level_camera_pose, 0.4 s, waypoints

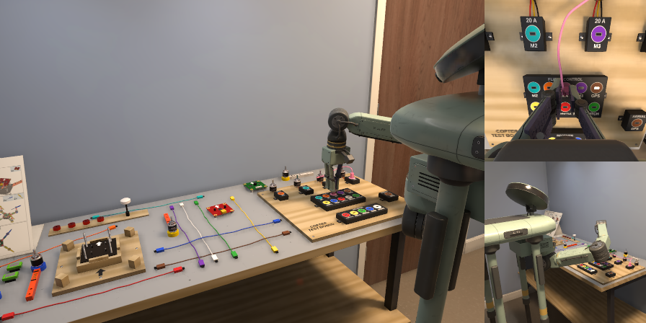R 310 474 1119, -2 100 5, 92 0 38, 12. Base. Camera 539, -1 31 95, 100 5 0
R578619530498600505592500538012 B500500500

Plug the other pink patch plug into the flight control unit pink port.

R578621530498600505592500538007
